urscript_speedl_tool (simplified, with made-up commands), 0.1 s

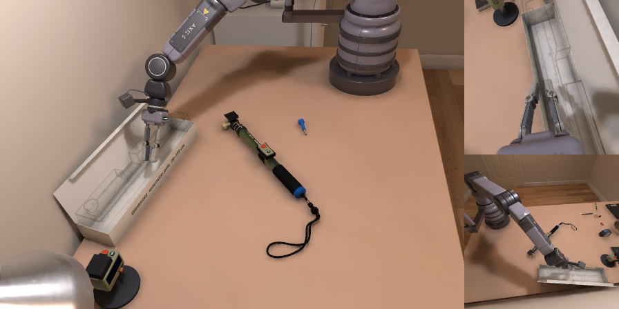R -249 570 649, -24 79 -56, -92 1 40, 10. Camera 1406, -7 67 74, 100 10 0

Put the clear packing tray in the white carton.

speedl(in_tool([-0.031, 0.004, 0.053, 0.00, 0.00, -0.04]), a=5)
rq_move(233)
